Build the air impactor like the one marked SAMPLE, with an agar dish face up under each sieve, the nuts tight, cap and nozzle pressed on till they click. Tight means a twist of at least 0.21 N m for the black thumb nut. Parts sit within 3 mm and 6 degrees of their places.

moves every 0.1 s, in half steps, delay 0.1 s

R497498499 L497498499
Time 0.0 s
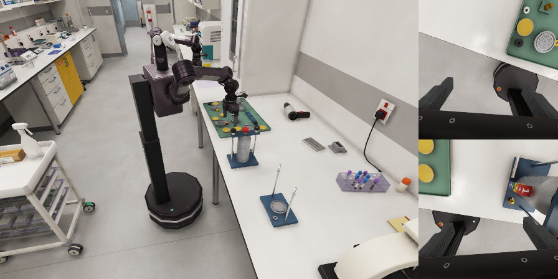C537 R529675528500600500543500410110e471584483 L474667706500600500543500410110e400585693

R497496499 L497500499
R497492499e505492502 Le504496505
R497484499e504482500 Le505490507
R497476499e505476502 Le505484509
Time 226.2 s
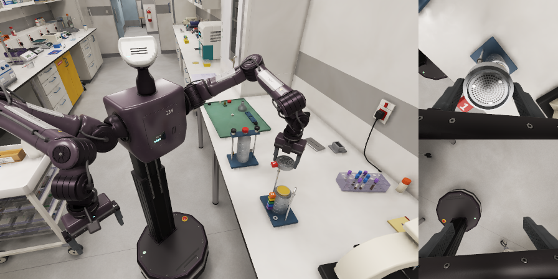C537 R419654337500600500430500428110e357564375 L579663418500600501583500444076e547581484

L508548460
L506568481
L501578497
L500574504
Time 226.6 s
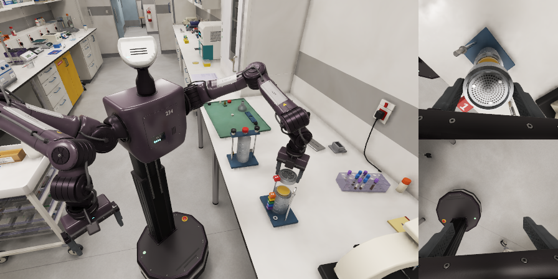C537 R419654337500600500430500428110e356564375 L581675412500600501583500444076e548586478

L500560504
L499540503
L499522503
L497508503
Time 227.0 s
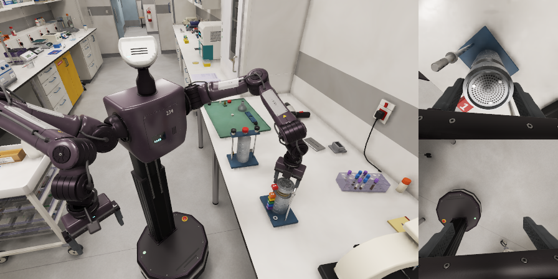C537 R420654337500600500430500428110e356564375 L581687412500600500583500444076e551593477

hold
hold
L499498503
L499500503
L498506501
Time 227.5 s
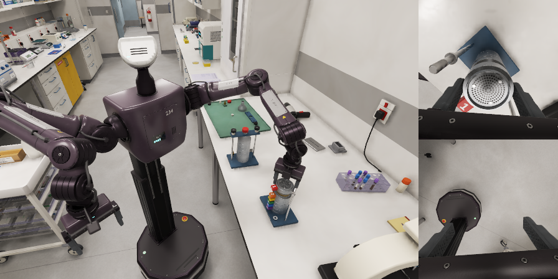C537 R419654337500600500430500428110e356564375 L581688412500600500583500444076e551593477

L498512501
L498518501e503518492
L499522503e505524492
L500522504e504520494
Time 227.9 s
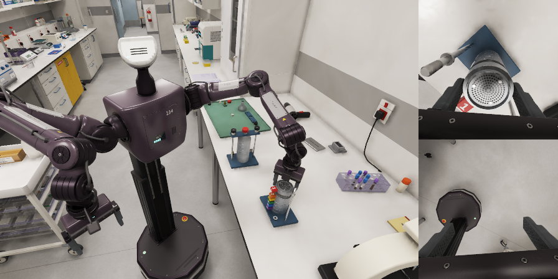C537 R419654337500600500430500428110e356564375 L581690412500600500583500444076e551595476

L499518503
L499510503
hold
hold
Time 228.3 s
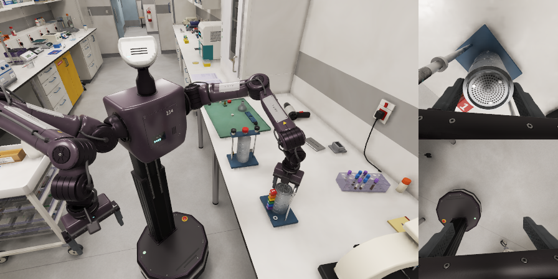C537 R419654337500600500430500428110e356564375 L581694412500600500583500444076e552597476

hold
L499502503500500500512
hold
hold
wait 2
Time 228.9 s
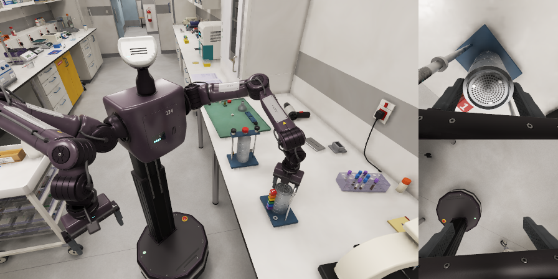C537 R419654337500600500430500428110e356564375 L581694412500600500583500444084e552598476

hold
L497496503
L497486503
L499472503
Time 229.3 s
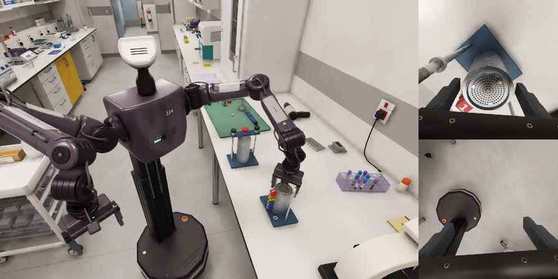C537 R419654337500600500430500428110e356564375 L581694412500600500583500444088e552597476

L499450503
L498426501
L499408503
L498402505
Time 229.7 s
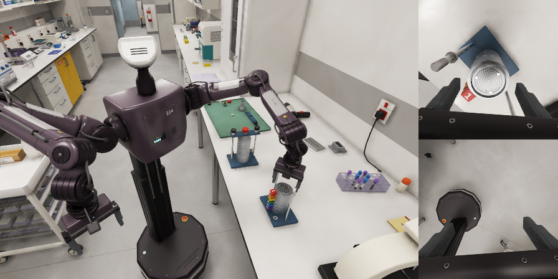C537 R419654337500600500430500428110e356564375 L581682412500600500583500444088e550590478

L494414517e485456510
L494432534e483454524
L493454554e489468545
L491472566
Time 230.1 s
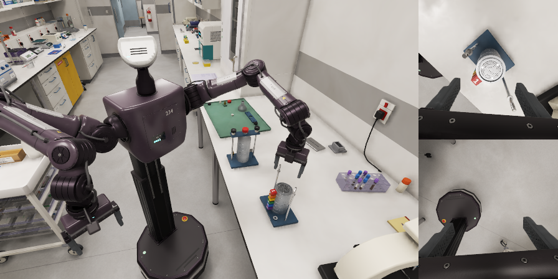C537 R419654337500600501430500428110e356564375 L580666415500600500583500444088e548583482

L492488557
L495496536
L498500516
hold
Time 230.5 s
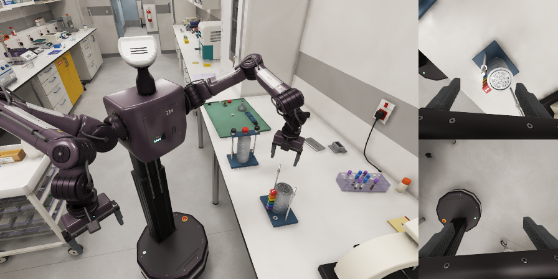C537 R419654337500600500430500428110e356564375 L578662427500600500583500444088e547581493

L496498501
hold
L497498503
B497504504
